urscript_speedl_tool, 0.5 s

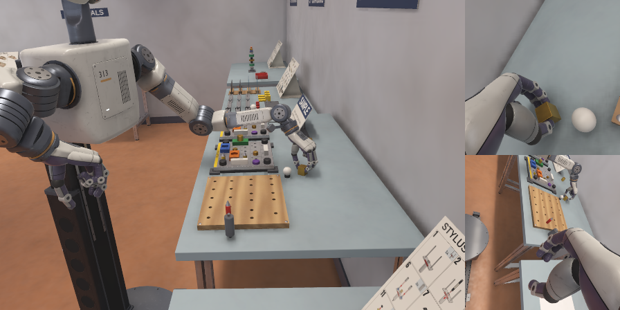R -319 335 622, 0 100 1, 55 0 84, 39, tips 15 20 124, 24 74 126, 6 74 125, -10 40 66, -22 39 59. L 236 579 1219, 0 100 0, -78 0 62, 22, tips 15 -29 124, 24 -66 125, 7 -66 124, -10 -40 60, -21 -40 54. Base. Camera 589, -2 39 92, 100 5 0

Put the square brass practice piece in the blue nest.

speedl(in_tool([0.000, 0.000, 0.000, 0.00, 0.00, 0.00]), a=5) # right
rq_move(150) # right
set_thumb([0.000, 0.000, 0.000]) # right
set_index([0.000, 0.000, 0.000]) # right
set_middle([0.000, 0.000, 0.000]) # right
set_ring([0.000, 0.000, 0.000]) # right
set_little([0.000, 0.000, 0.000]) # right
speedl(in_tool([0.000, 0.007, -0.041, 0.00, 0.01, -0.01]), a=5) # left
rq_move(235) # left
set_thumb([0.000, 0.000, 0.000]) # left
set_index([0.000, 0.000, 0.000]) # left
set_middle([0.000, 0.000, 0.000]) # left
set_ring([-0.001, -0.003, -0.005]) # left
set_little([-0.001, -0.002, -0.005]) # left
set_base([0.000, 0.000, 0.000])
